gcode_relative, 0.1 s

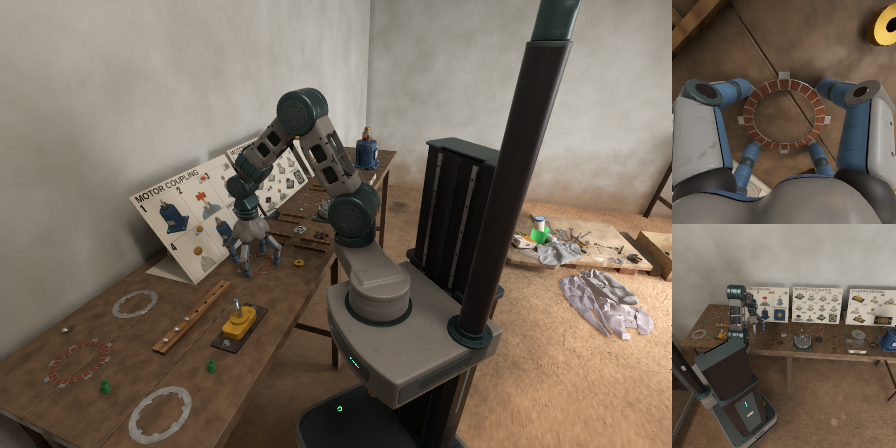R 257 -407 17, 0 0 -100, 56 83 0, 114, tips 0 -66 157, 67 0 158, 0 66 158, -66 0 157. Base. Camera 400 464 617, -39 -78 -49, -89 45 -1

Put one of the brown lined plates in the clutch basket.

G91 G1 X0.0 Y0.0 Z0.0 A0.0 B0.0 C0.0 S106.1
M100 (thumb) 0.0 6.1 0.0
M100 (index) -5.5 0.0 0.0
M100 (middle) 0.0 -5.8 0.0
M100 (ring) 6.6 0.0 0.0
